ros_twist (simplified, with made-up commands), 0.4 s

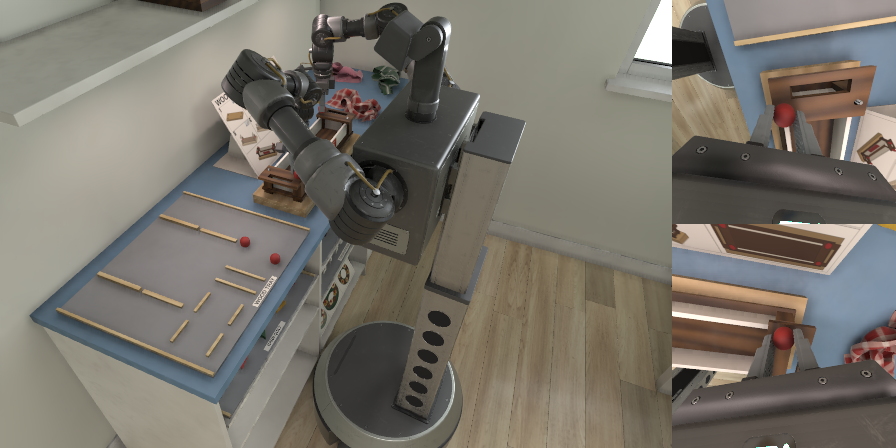R 550 -504 144, 1 -1 -100, 43 -90 1, 27. L 419 -96 141, 0 0 -100, 96 -28 0, 28. Base. Camera -162 877 948, 31 -67 -67, -90 -44 3

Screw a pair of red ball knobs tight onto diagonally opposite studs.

right_twist: {linear: {x: -0.001, y: 0.003, z: 0.000}, angular: {x: 0.00, y: -0.01, z: -2.08}}
right_gripper: {position: 0.000}
left_twist: {linear: {x: 0.000, y: 0.002, z: 0.000}, angular: {x: 0.00, y: 0.00, z: -1.93}}
left_gripper: {position: 0.000}
cmd_vel: {linear: {x: 0.000, y: 0.000}, angular: {z: 0.000}}
